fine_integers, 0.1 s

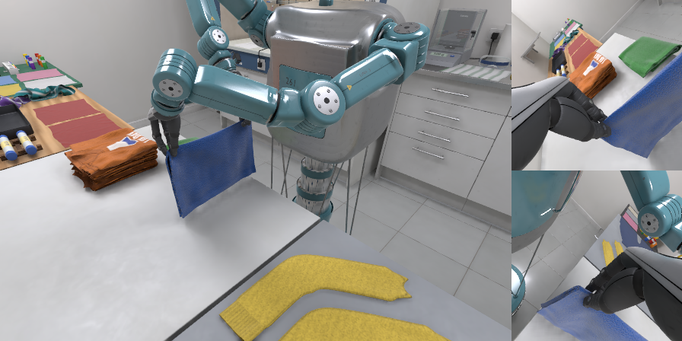R 318 -49 1031, 0 0 -100, -4 100 0, 1, tips 15 36 125, 22 52 126, 4 51 126. L 560 -42 1031, 0 0 -100, -3 100 0, 0, tips 16 -35 126, 21 -51 126, 4 -50 126. Base. Camera 826 552 1364, -57 -62 -54, -74 68 0
31757,-4904,103123,661,-31403,-39,121,1469,3553,12547,2158,5216,12622,378,5132,12571,56008,-4172,103128,484,-31364,-12,25,1579,-3529,12611,2138,-5106,12574,375,-5002,12596,0,0,0

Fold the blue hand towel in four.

31906,-5582,104593,414,-31352,39,0,1668,5111,12069,2026,4278,12290,415,4793,12389,56155,-5101,104586,376,-31377,-30,0,1648,-5404,12017,2035,-4249,12187,422,-4568,12384,-14,-1,0
